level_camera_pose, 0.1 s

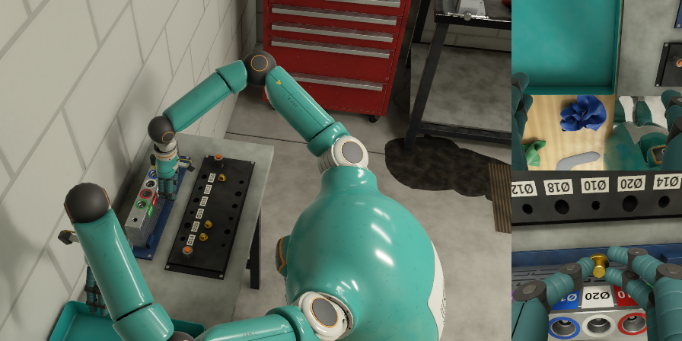R -247 1219 1022, 0 100 -3, -19 -3 -98, 9, tips 0 -11 145, 12 19 147, -12 13 145. L -291 970 589, 0 100 0, 24 0 97, 126, tips 0 75 145, 12 -74 147, -12 -74 147. Base. Camera 1305, 0 74 67, 100 1 0
R438805506500600497481497402009t500500500i500500500m500500500 L427743397500600500524500597126t500500500i500500500m500500500 B500500500

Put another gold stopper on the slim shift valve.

R436794508500600497481497402000t500504498m500493497
